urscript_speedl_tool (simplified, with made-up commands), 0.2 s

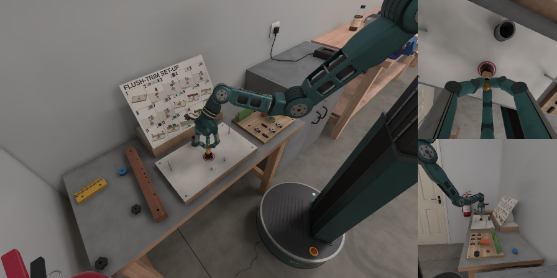R -32 614 552, 0 100 0, 87 0 49, 11, tips 0 -14 152, 11 6 152, -12 7 151. Base. Camera 709, -3 72 69, 100 5 0

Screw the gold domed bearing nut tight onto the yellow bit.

speedl(in_tool([0.003, -0.001, -0.004, 0.03, 0.00, 1.05]), a=5)
rq_move(240)
set_thumb([0.000, 0.000, 0.000])
set_index([0.000, 0.000, 0.000])
set_middle([0.000, 0.000, 0.000])
set_base([0.000, 0.000, 0.00])
